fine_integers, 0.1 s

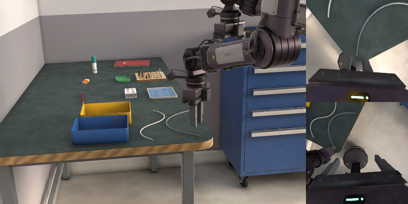R 437 -68 235, 0 0 -100, 0 -100 0, 110. L 436 99 53, 0 0 -100, 30 -96 0, 29. Camera -374 988 505, 72 -62 -30, -66 -75 -4
43720,-6800,23523,31403,9,-20,11000,43606,9886,5308,-31039,-4696,-22,2940

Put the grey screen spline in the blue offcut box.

43799,-6818,23500,31406,7,-16,11000,43699,9889,4636,-31030,-4698,-21,2940
